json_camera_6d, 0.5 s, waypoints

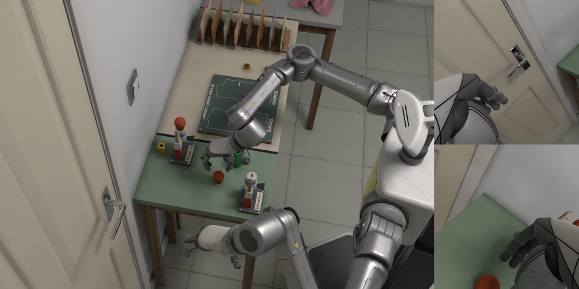R 4 80 1830, 0 61 79, -98 -17 13, 49, tips 13 18 134, 26 83 136, 7 84 135, -11 44 71. L -4 271 1298, -1 61 79, 92 31 -23, 104, tips 9 10 133, 25 -112 135, 6 -113 135, -11 -113 131. Base. Camera 1566, 1 -61 -79
{"right": {"position": [0.004, 0.080, 1.830], "rotation": [-0.218, 0.773, -0.595, -0.976, -0.175, 0.130], "gripper": 0.049, "thumb": [0.013, 0.018, 0.134], "index": [0.026, 0.083, 0.136], "middle": [0.007, 0.084, 0.135], "ring": [-0.011, 0.044, 0.071]}, "left": {"position": [-0.004, 0.271, 1.298], "rotation": [0.383, -0.729, 0.568, 0.924, 0.305, -0.231], "gripper": 0.104, "thumb": [0.009, 0.010, 0.133], "index": [0.025, -0.112, 0.135], "middle": [0.006, -0.113, 0.135], "ring": [-0.011, -0.113, 0.131]}, "base": [0.000, 0.000, 0.000]}

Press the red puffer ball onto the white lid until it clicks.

{"right": {"position": [0.004, 0.101, 1.857], "rotation": [-0.219, 0.770, -0.600, -0.976, -0.174, 0.132], "gripper": 0.043, "thumb": [0.014, 0.023, 0.134], "index": [0.026, 0.080, 0.136], "middle": [0.007, 0.080, 0.135], "ring": [-0.011, 0.044, 0.070]}, "left": {"position": [-0.004, 0.271, 1.298], "rotation": [0.383, -0.728, 0.569, 0.924, 0.306, -0.230], "gripper": 0.104, "thumb": [0.009, 0.010, 0.133], "index": [0.025, -0.112, 0.135], "middle": [0.006, -0.113, 0.135], "ring": [-0.011, -0.113, 0.131]}, "base": [0.000, 0.001, 0.000]}
